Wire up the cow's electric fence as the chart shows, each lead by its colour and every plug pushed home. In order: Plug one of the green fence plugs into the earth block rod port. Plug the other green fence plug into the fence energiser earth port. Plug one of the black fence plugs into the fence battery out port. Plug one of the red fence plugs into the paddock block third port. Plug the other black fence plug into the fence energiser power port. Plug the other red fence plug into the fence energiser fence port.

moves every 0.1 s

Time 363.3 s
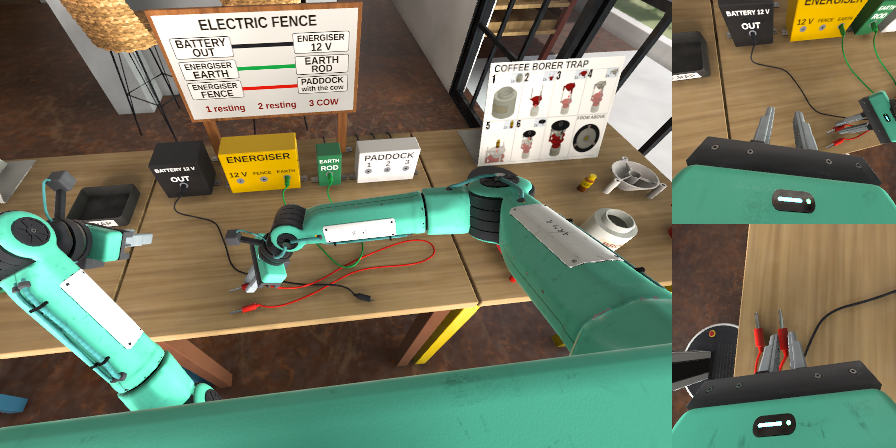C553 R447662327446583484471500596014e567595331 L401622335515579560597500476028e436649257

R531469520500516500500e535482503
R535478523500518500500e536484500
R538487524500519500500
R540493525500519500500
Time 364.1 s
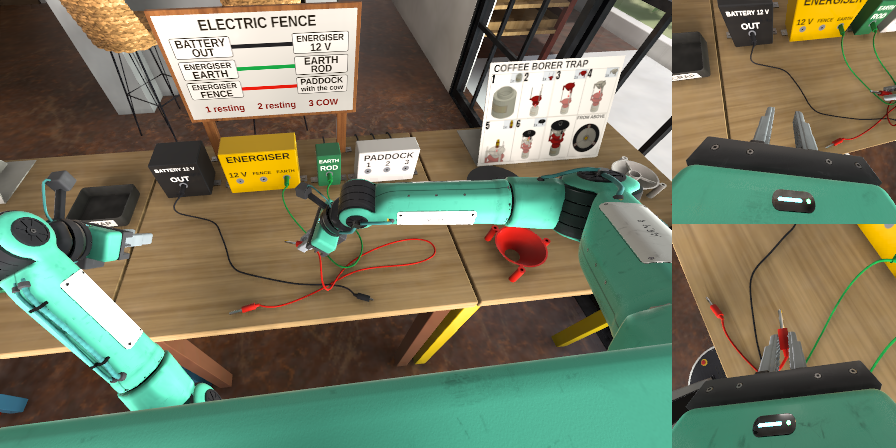C553 R479652348446583514524500597014e599589325 L401622335515579560597500476028e435649257

R541499525500518500500e529497486
R541499524500518500500e527496486
R541499524500519500500e525498485
R542500524500519500500e523498485
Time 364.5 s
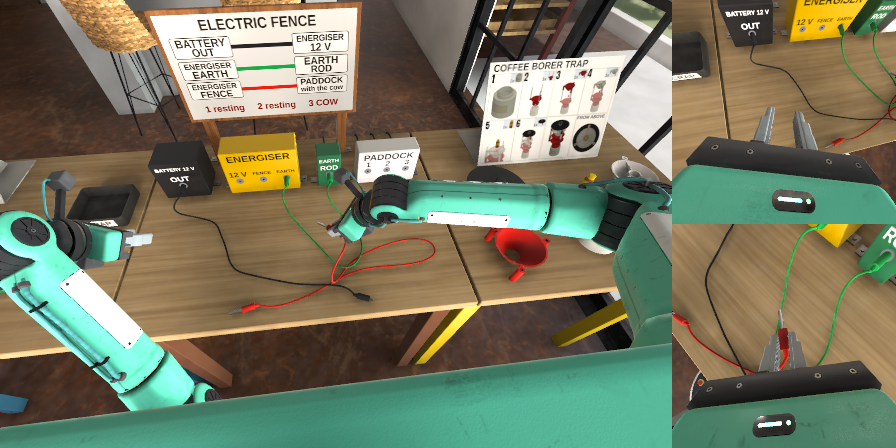C553 R497652359451583528550501586014e611588318 L401622335515579560597500476028e435649257

R542499524501519500500
R542499524501518500500
R542499524500518500500
R542499524500519500500
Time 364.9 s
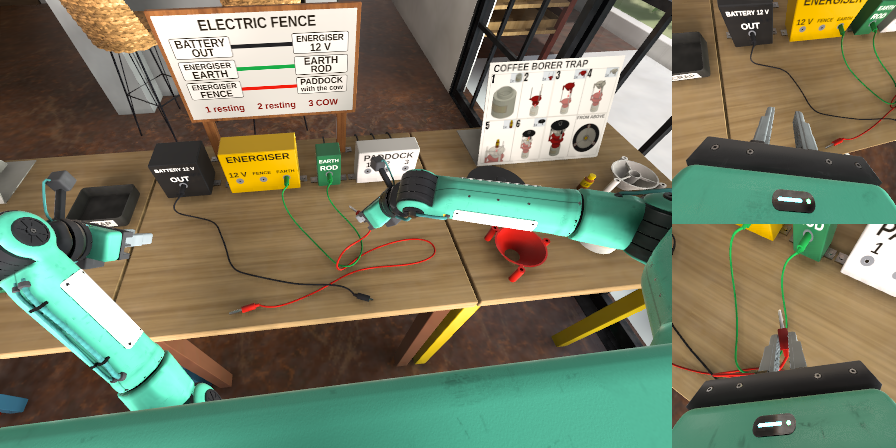C553 R515652370461583540572501569014e620587311 L401622335515579560597500476028e435649257

R542499523500519500500e513496490
R542499523500518499500e511495492
R541499524500518499500e509497493
R540501526501519500500e505499495
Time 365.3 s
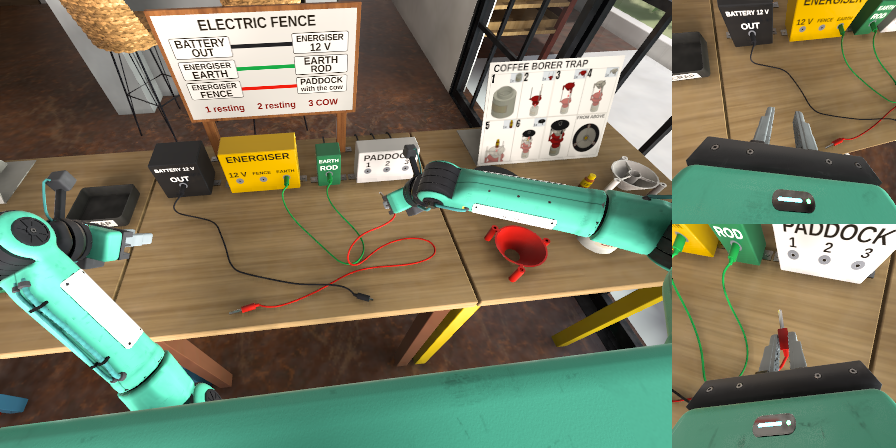C553 R534652380474583549589500547014e625586307 L401622335515579560597500476028e435648258

R537503529501519500500
R533505532500519500500
R526509536500517500500
R519512539500515500500
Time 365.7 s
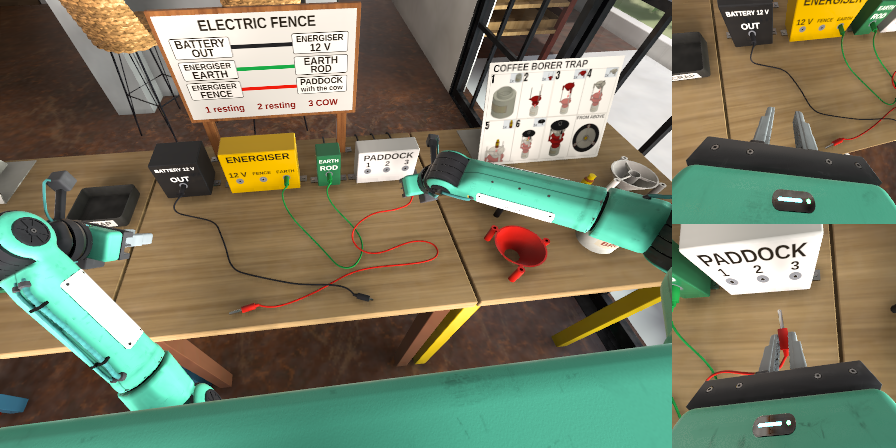C553 R548655395488583555598500520014e624588307 L401622335514579560597500476028e435649257

R509511534500509500500
R501509525
R498504512
R499500503
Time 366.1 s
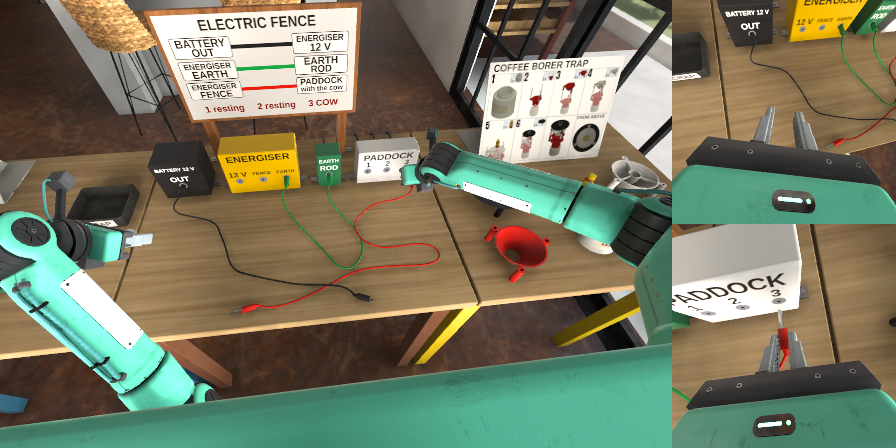C553 R551660406493583555599500512014e618590311 L401622335514579560597500476028e435649257

hold
hold
hold
hold
R498498498
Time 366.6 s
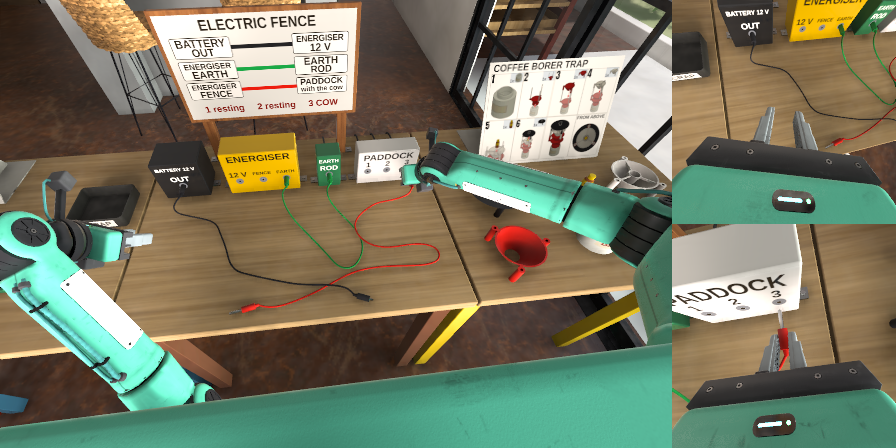C553 R551660407493583555599500513014e617590312 L401622335514579560597500476028e435649257

R498498498
hold
hold
R500500503500501500500
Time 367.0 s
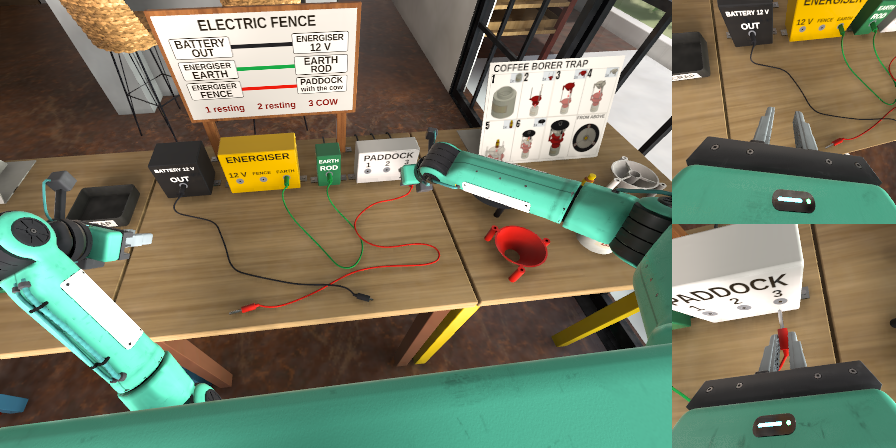C553 R550659406493583555599500513014e617590312 L401622335514579560597500476028e435649257

R500501507
R499500509500501499500
R499498509e492497508
R499498509
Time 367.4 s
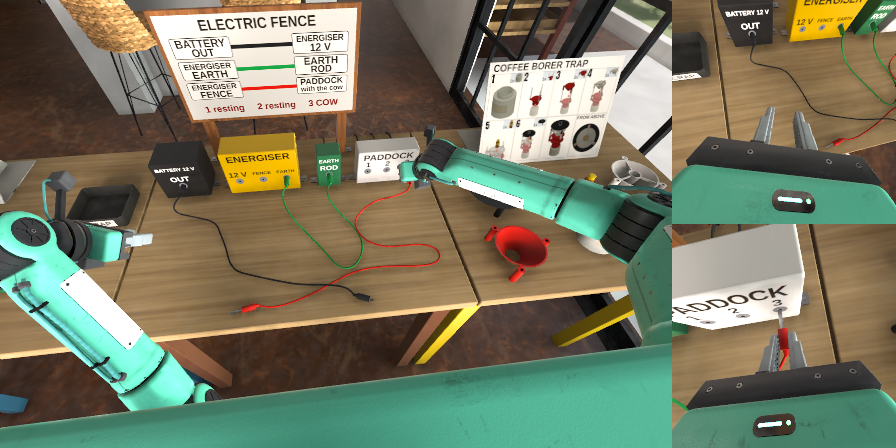C553 R550660410494583555599500511014e615590314 L401622335514579560597500476028e435649257

R498498509
R498498508
R498498508501500500500
R498499509
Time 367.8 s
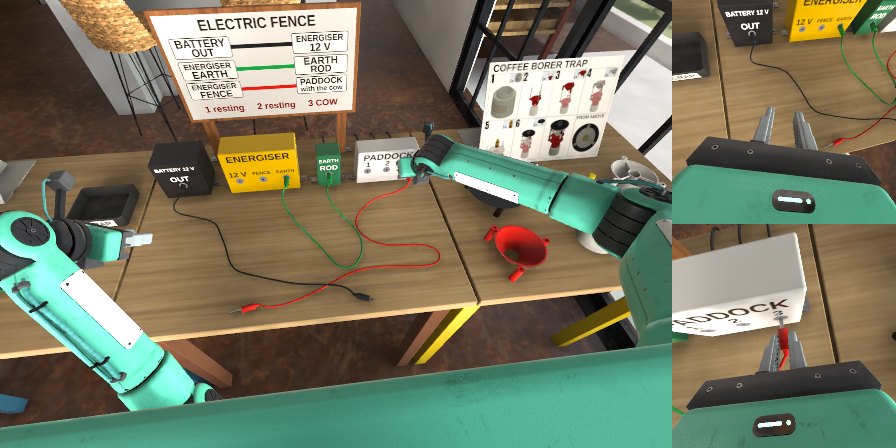C553 R550660414494583555599499511014e612590316 L401622335514579560597500476028e435649258

R498499509
R499498508
R499498510
R498499512
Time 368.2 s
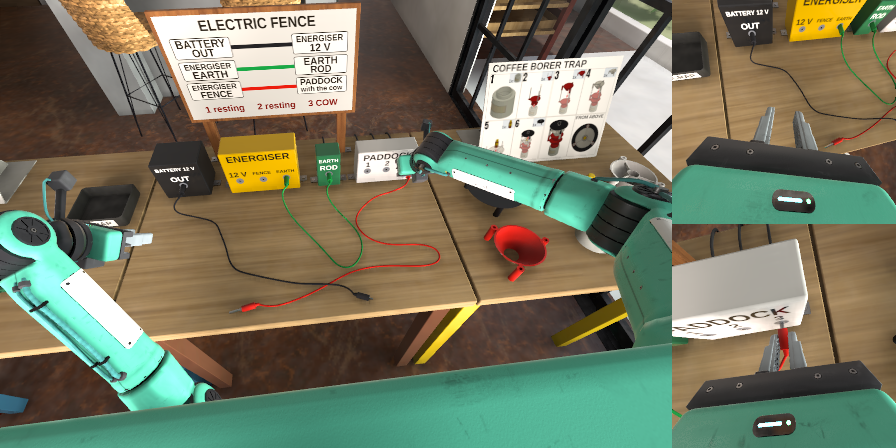C553 R550660416495584554599499511014e610590318 L401622335514579560597500476028e435649259

R498499514
R498499512
R498499511
hold
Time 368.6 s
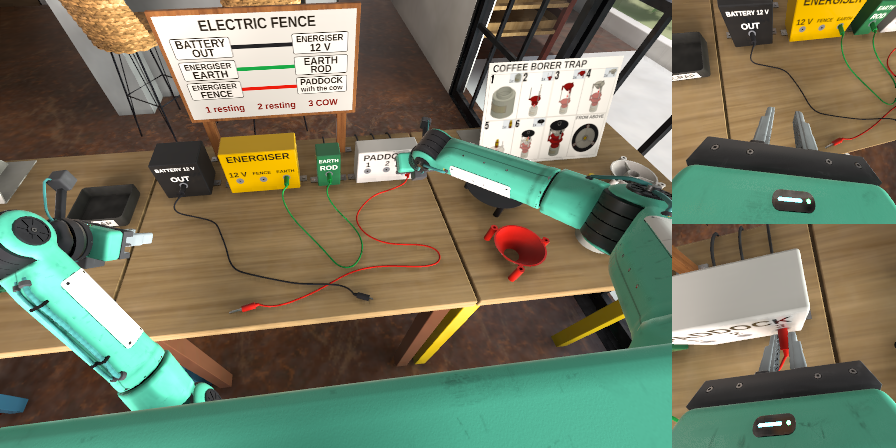C553 R549660419495584554599499511014e609590319 L401622336514579560597500476028e435649259

hold
hold
R499499505
R499499501502500501515
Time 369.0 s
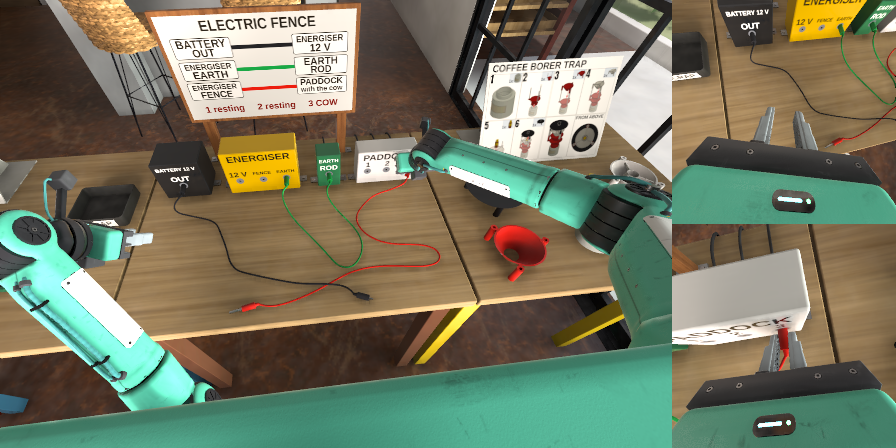C553 R549660419495584554599499511014e609590319 L401622336514579560597500476028e435649259

R499498500
hold
hold
R500497496 L502499497
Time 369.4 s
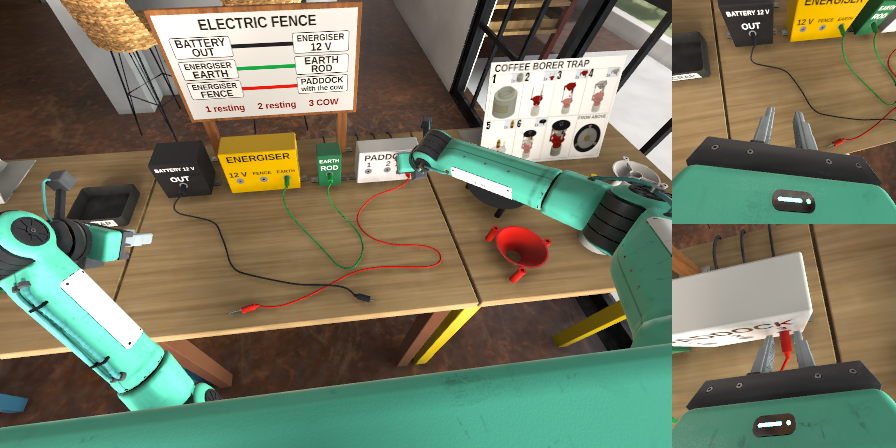C553 R549660418494583556599500511029e610590317 L401622335515579560597500476028e435648257

R501490492 L511502498500502500500
R502481486 L523505498500506500500
R504471476501497500500 L533507498500511501500
R505466468501495500500 L540508497499516501500e508503488
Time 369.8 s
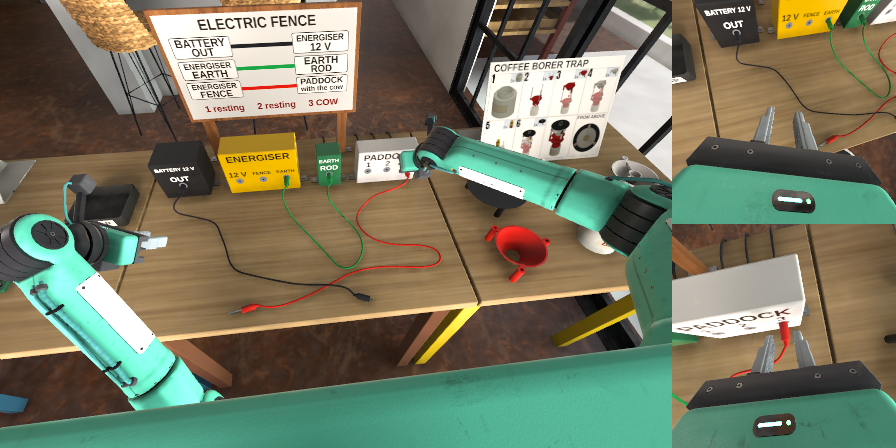C553 R550654413494583556599500511029e616587314 L408624334518579559595501470028e440649254

R508466462501494500500 L542509496499518501500e503503486
R508470459501492500500 L541509496499519501500e501503487
R510475456501492500500 L541509497499519501500e500503489
R512479454501492500500 L542509497500519500500e491503488
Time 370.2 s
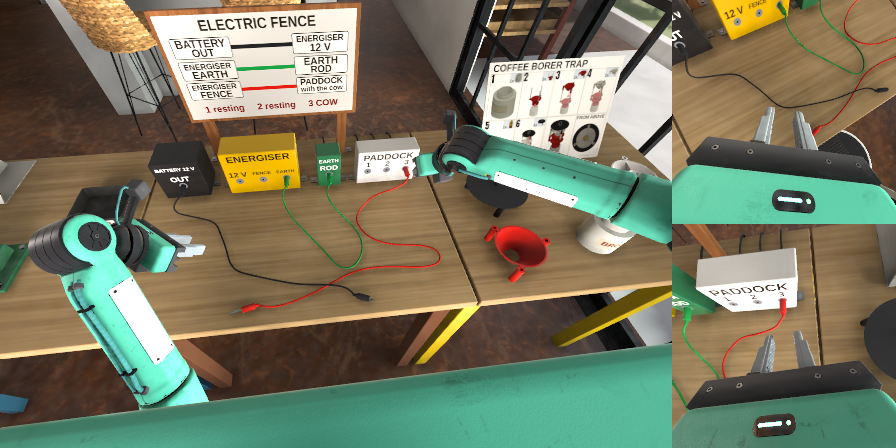C553 R554640395487581557597500523029e630580304 L428629334532581550582502443028e440651248

R513481453501492501500 L542509496500519500500e479504487
R512481452502492501500 L541509496499519501500e471503490
R512481452502492500500 L540509496499518500500e468501495
R512481453501492500500 L540509496499518500500e467499499
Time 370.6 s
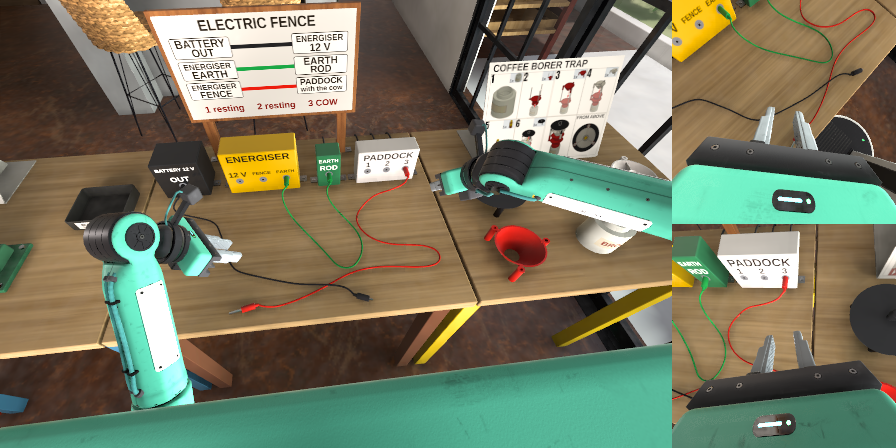C553 R559633377481580557595500532029e643573288 L444632333542582540566503425028e429652244

R512482454501492500500 L541509496500519500500e468496504
R511483456501493500500 L541509496500519500500e471495509
R509486463500495500500 L540509495499519500500e479494514
R506490474500497500500 L539508496499518500500e483493519
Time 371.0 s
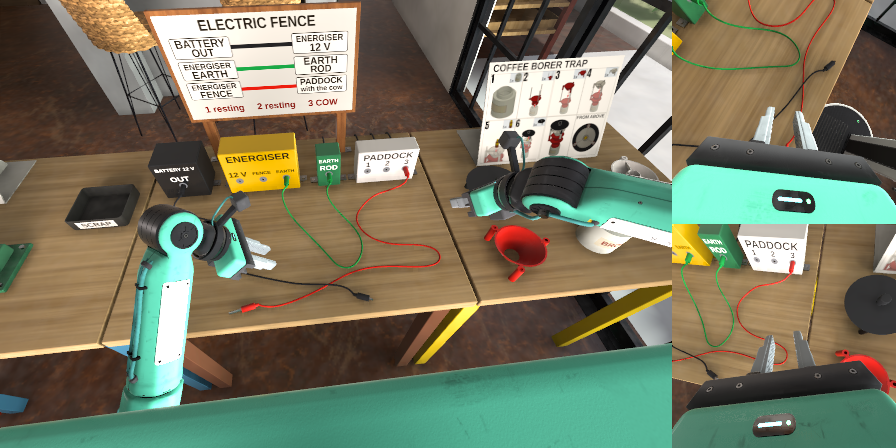C553 R564624357474579556590499543029e652564273 L464637331551583523539502408028e418650247

R503495487500498500500 L539509497499518501500e492494520
L539510496500519501500e494493522
R500499499 L539511496500519500500e494492523
L537513495499518500500e501494521
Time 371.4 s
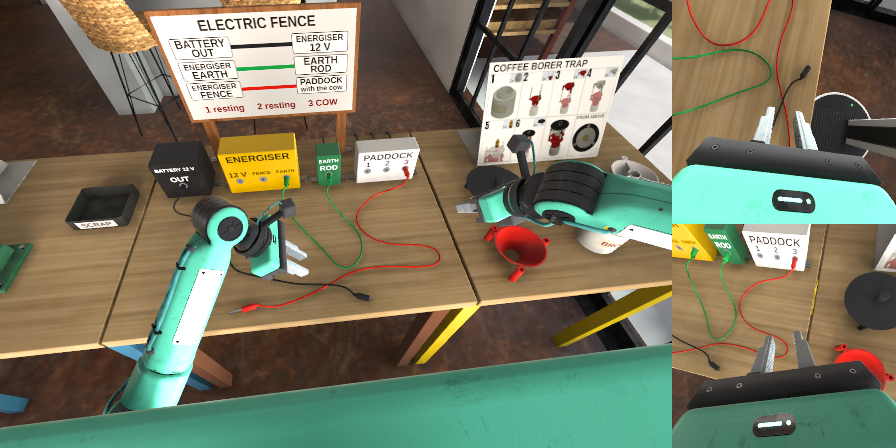C553 R565623354473579555590500544029e653562269 L482642329554584508511502401028e414647256

L536514494499518500500
L536516494500518500500
L534520494500518501500
L531523493499517501500
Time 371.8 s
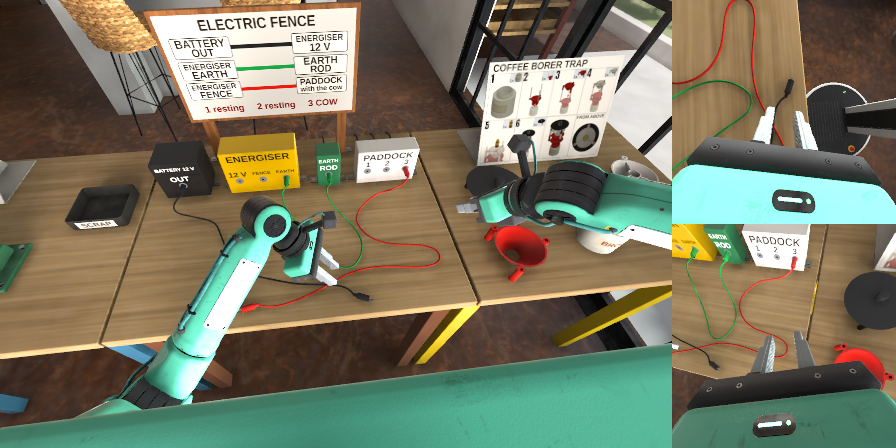C553 R565623354473579555590500544029e653562269 L498650327553585492484500401028e420646263

L524521493500512500500
L516519494500506500500
L507511496
L501503498
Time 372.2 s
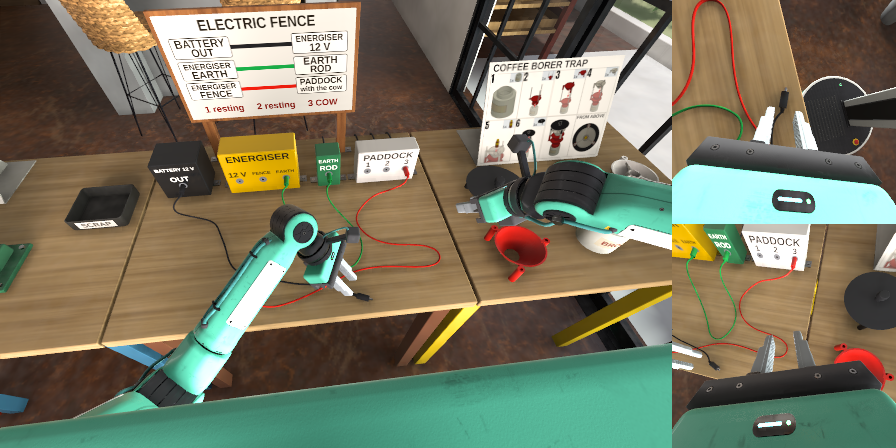C553 R565623354473579555590500544029e653562269 L505658324551585485472499404028e424646264

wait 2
R499499499
hold
L498499499
hold
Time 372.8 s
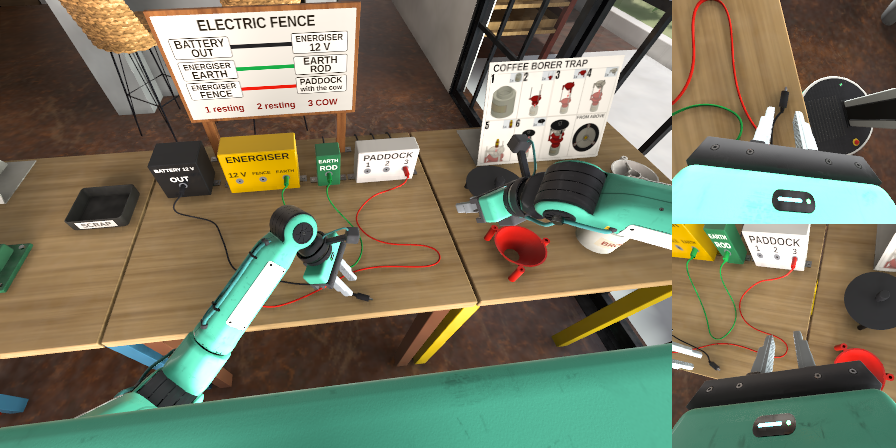C553 R565623354473579555590500544029e653562269 L505658325551585485472499404028e424646264

hold
hold
L505507498500501500497
L511514497
L514519496501501499500
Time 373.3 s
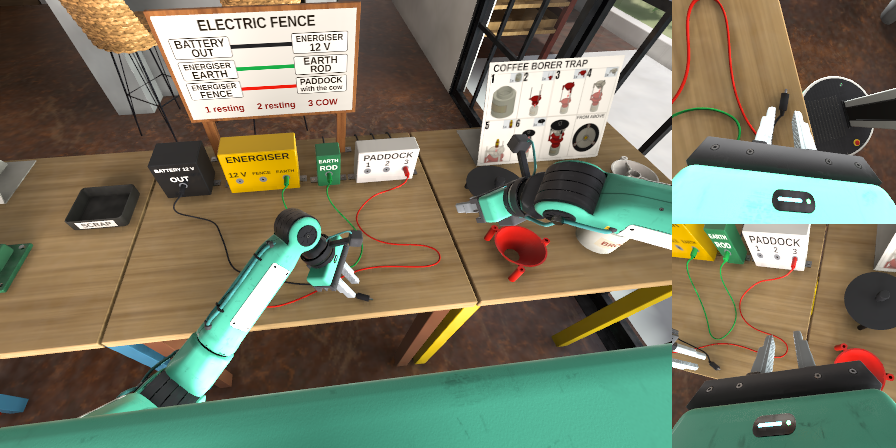C553 R565623354473579555590500544029e653562269 L508661324550585484472499404025e425646263

L514520495
L510516495501501500500
L506510497
L502505499500500500497
